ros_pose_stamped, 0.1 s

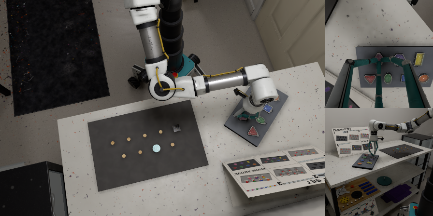R 576 -158 43, 1 0 -100, 41 91 0, 4, tips 0 -11 198, 10 7 198, -2 1 196. Base. Camera 544 -661 1242, -21 22 -95, 74 67 -1
pose: {position: {x: 0.5762, y: -0.1577, z: 0.0434}, orientation: {x: 0.208, y: 0.978, z: 0.001, w: 0.004}}
gripper: {position: 0.0038}
thumb: {thumb_x: 0.0000, thumb_y: -0.0106, thumb_z: 0.1980}
index: {index_x: 0.0103, index_y: 0.0068, index_z: 0.1983}
middle: {middle_x: -0.0018, middle_y: 0.0009, middle_z: 0.1965}
base: {forward: 0.0000, left: 0.0000, turn_left: 0.000}

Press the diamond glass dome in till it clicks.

pose: {position: {x: 0.5788, y: -0.1580, z: 0.0429}, orientation: {x: 0.209, y: 0.978, z: 0.002, w: 0.001}}
gripper: {position: 0.0000}
thumb: {thumb_x: 0.0000, thumb_y: -0.0045, thumb_z: 0.1973}
index: {index_x: 0.0012, index_y: 0.0007, index_z: 0.1963}
middle: {middle_x: -0.0014, middle_y: 0.0003, middle_z: 0.1962}
